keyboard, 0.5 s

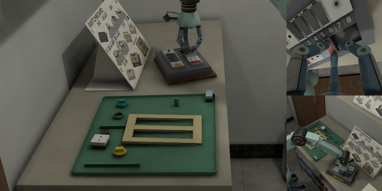R 117 691 1779, -6 100 -1, 75 5 66, 22, tips 0 -21 146, 16 9 146, -16 9 146. Base. Camera 770, -4 45 89, 100 9 0

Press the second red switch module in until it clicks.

> r2 thumb 0 1 0
